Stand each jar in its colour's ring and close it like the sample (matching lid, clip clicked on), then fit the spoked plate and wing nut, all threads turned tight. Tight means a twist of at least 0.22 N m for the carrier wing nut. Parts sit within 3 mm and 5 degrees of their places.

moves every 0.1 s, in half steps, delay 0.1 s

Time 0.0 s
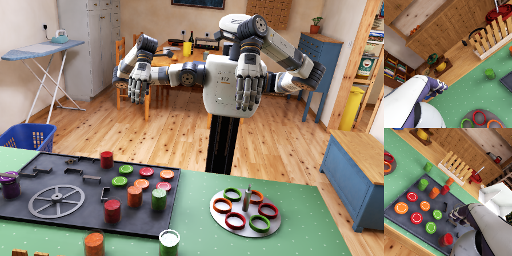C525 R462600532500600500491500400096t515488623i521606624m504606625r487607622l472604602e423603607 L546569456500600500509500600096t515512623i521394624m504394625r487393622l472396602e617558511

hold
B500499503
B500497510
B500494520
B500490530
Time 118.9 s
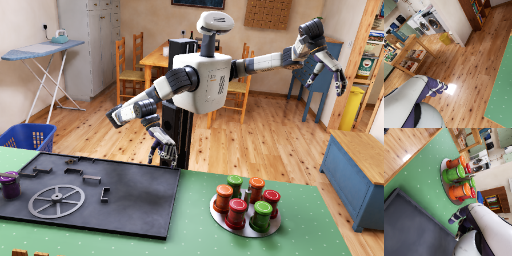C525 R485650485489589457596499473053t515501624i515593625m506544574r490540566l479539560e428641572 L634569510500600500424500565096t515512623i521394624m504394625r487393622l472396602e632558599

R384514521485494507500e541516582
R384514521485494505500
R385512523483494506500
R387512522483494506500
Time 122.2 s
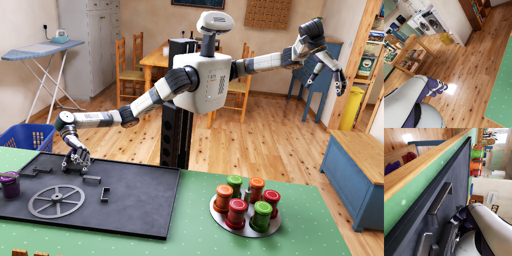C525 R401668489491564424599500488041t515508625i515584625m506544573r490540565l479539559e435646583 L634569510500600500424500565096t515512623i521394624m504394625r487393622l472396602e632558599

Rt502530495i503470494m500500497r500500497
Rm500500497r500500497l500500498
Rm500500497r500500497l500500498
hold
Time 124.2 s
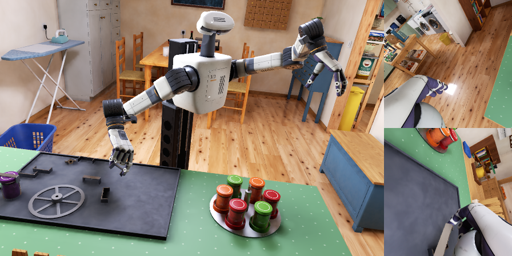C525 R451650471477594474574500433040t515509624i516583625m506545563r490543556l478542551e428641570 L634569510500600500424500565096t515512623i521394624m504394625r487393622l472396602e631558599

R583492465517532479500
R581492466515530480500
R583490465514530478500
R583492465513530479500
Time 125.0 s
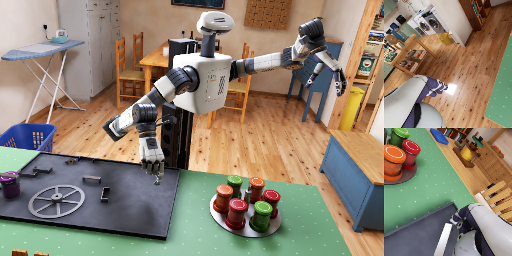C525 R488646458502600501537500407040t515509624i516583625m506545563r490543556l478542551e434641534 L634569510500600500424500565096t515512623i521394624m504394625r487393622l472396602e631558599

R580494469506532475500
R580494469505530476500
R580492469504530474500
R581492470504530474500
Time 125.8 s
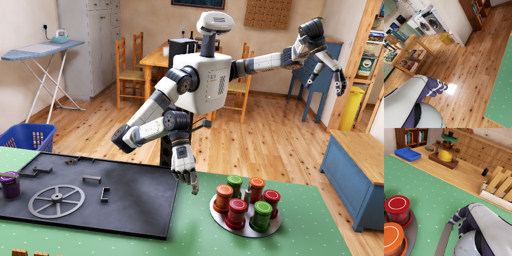C525 R523644446537593498494500400040t515509624i516583625m506545563r490543556l478542551e450643514 L634569510500600500424500565096t515512623i521394624m504394625r487393622l472396602e631558599

R584494471496532476500
R582496472495532474500
R582498472495530474500
R580500473493528475500
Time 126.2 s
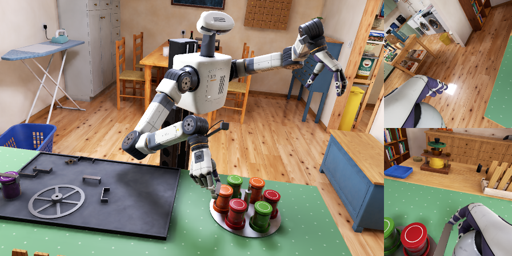C525 R539643440550586487475500403040t515509624i515583625m506545563r490543556l478542551e460646510 L634569510500600500424500565096t515512623i521394624m504394625r487393622l472396602e632558599

R573506476491526480500
R558516483493522484500
R537516490495514489500
R517510494
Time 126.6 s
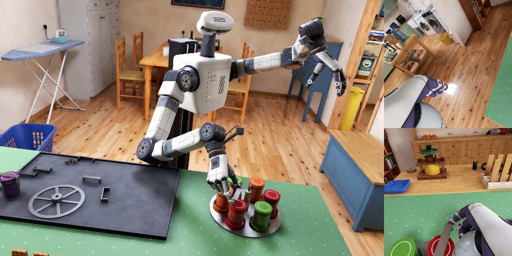C525 R554645435558577474458500409040t515509624i515583625m506545563r490543556l478542551e476653509 L634570510500600500424500565096t515512623i521394624m504394625r487393622l472396602e632558599

hold
hold
hold
R497520503e490504507
R496536506e485508515
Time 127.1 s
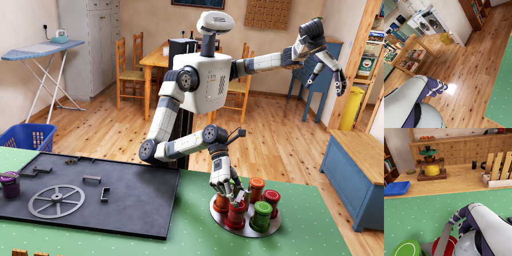C525 R554645435559576473458500409040t515509624i515583625m506545563r490543556l478542551e477653509 L634569510500600500424500565096t515512623i521394624m504394625r487393622l472396602e632558599

R497500499500500500500
hold
hold
hold
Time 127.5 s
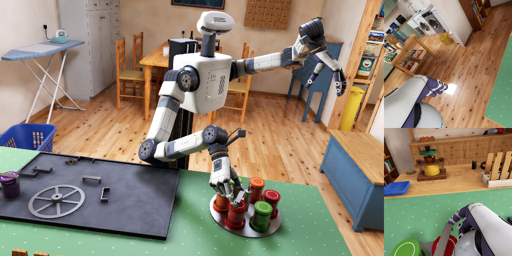C525 R554645435558576472458500409040t515509624i515583625m506545563r490543556l478542551e477653509 L635569510500600500424500565096t515512623i521394624m504394625r487393622l472396602e632558599

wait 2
Re484486489
Re461464476
R499500498e448446466
Re447438465
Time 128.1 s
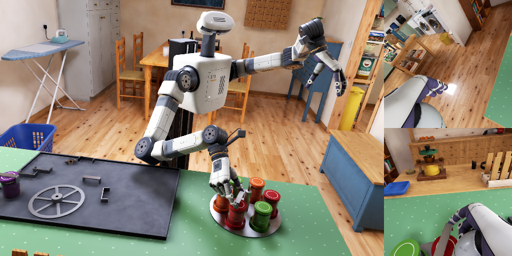C525 R554645435558576472458500409040t515509624i516583625m506545563r490543556l478542551e470647505 L634569510500600500424500565096t515512623i521394624m504394625r487393622l472396602e632558599

Re451436465
Re456434465
Re461432467
Re468436473
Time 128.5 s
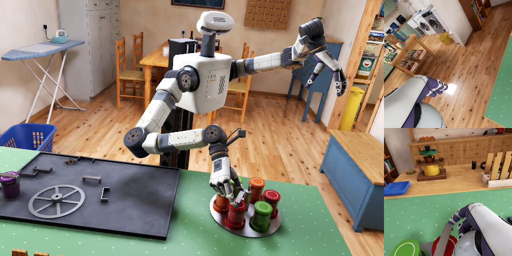C525 R554645435558576472457500410040t515509624i516583625m506545563r490543556l478542551e463637500 L634570510500600500424500565096t515512623i521394624m504394625r487393622l472396602e632558599

hold
hold
hold
hold
R500504500
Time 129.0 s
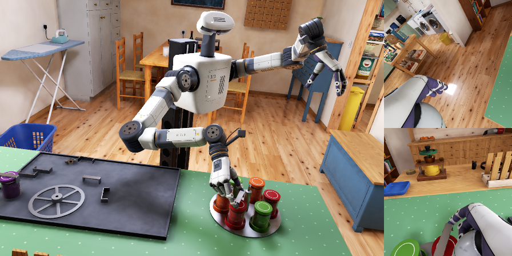C525 R554645435559576473458500409040t515509624i515583625m506545563r490543556l478542551e460629496 L634569510500600500424500565096t515512623i521394624m504394625r487393622l472396602e632558599

R500516504
R499530507e496504506
R501536506e494504507
R499530503e496506506
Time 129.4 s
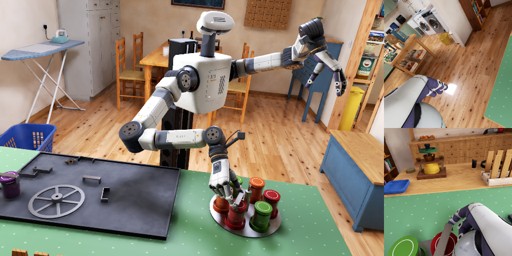C525 R554648436558576473458500409040t515509624i515583625m506545563r490543556l478542551e459630497 L634569510500600500424500565096t515512623i521394624m504394625r487393622l472396602e632558599

R500518500
R500506500
hold
hold
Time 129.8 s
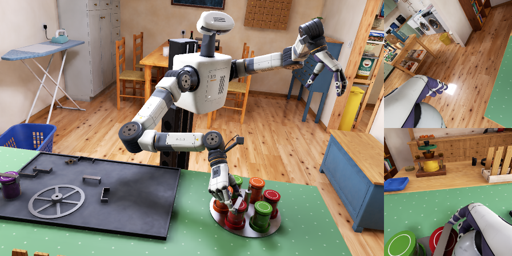C525 R554652436559576472458500409040t516509624i516583625m506545563r490543556l478542551e459631498 L634569510500600500424500565096t515512623i521394624m504394625r487393622l472396602e632558599

Rt500522498i501477497
Rt500508500i500492500
Rt500499500i500501500
Rt500497500i500503500
Rt500496500i500505500
Rt499496500i500505500m500499505r500498504l501498503
R500500500t499498500i499503500m500498507r500499503l500499503
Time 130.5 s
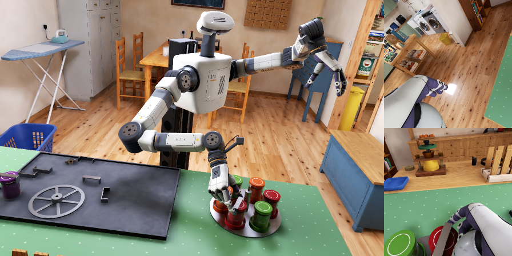C525 R554653436558576473458500409047t516505625i516588626m506545563r490543556l478542551e458631498 L634569510500600500424500565096t515512623i521394624m504394625r487393622l472396602e632558599

Rt499500500i499500500m500499507r500498506l500499504
R500498500502500504500m500500506r500499504l500499502
R504496498508500514500r500500504l501498504
R505494498514500527500m500500503r500500502
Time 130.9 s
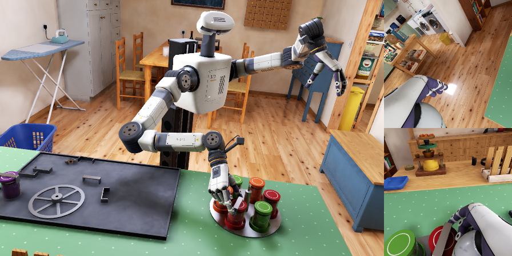C525 R554652436557578473458500409048t515504625i515589625m506543572r490541562l478540555e459631498 L634569510500600500424500565096t515512623i521394624m504394625r487393622l472396602e632558599

R507492497517500534500r500500502l501499503
R507492497516500537500r500500502
R507492497516500537500r500500502
R507494497517500534500r500499501
